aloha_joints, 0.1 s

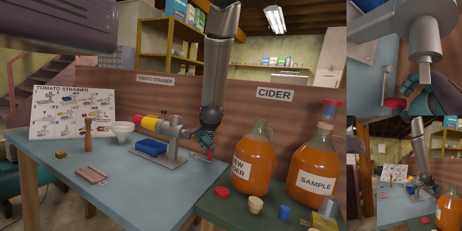R joints 26 88 17 74 -55 -24 -41, 679 -65 822, 46 -28 -84, 53 85 0, 28, tips 15 25 124, 23 68 125, 6 69 125, -10 41 66, -21 39 59. Torso joints 900. Camera -37 -335 1110, 82 53 -21, 56 -82 9
[0.448, 1.529, 0.298, 1.295, -0.961, -0.423, -0.719, 0.29, 0.015, 0.025, 0.124, 0.023, 0.068, 0.125, 0.006, 0.069, 0.125, -0.010, 0.041, 0.066, -0.021, 0.039, 0.059, 0.900]

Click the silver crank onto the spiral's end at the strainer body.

[0.462, 1.574, 0.317, 1.234, -1.022, -0.405, -0.682, 0.25, 0.015, 0.027, 0.124, 0.023, 0.069, 0.125, 0.006, 0.069, 0.125, -0.010, 0.041, 0.065, -0.021, 0.039, 0.059, 0.901]
